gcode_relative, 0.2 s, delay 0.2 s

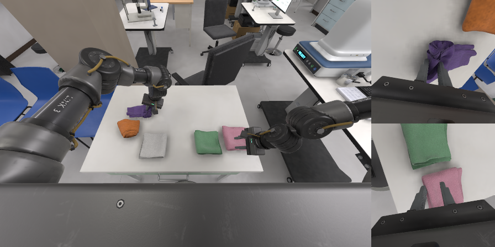R 357 -252 883, 31 31 -90, 94 0 33, 34. L 613 224 824, 14 43 -89, 0 90 43, 22. Base. Camera 119 -1 1435, 53 0 -85, 0 -100 0

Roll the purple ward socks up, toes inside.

T2 G91 G1 X-0.4 Y3.0 Z0.9 A-0.1 B-0.1 C0.0 S7.8
